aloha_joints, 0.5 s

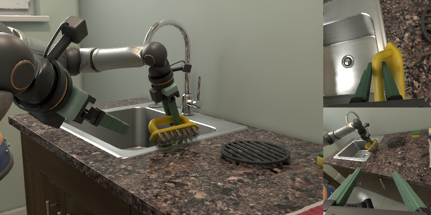R joints 33 33 -17 129 -94 76 7, 381 -41 1008, 20 88 -43, 85 -37 -37, 80. L joints 48 70 -45 101 -126 94 60, 461 482 858, 22 35 -91, 63 -76 -14, 22. Torso joints 274. Camera 543 -618 1150, -11 97 -22, 99 11 0
[0.845, 1.217, -0.789, 1.758, -2.204, 1.635, 1.052, 0.27, 0.571, 0.583, -0.295, 2.255, -1.646, 1.331, 0.131, 1.00, 0.274]

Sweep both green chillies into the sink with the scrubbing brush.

[0.776, 1.353, -0.772, 1.800, -2.140, 1.541, 1.009, 0.00, 0.572, 0.583, -0.295, 2.255, -1.646, 1.332, 0.131, 1.00, 0.274]
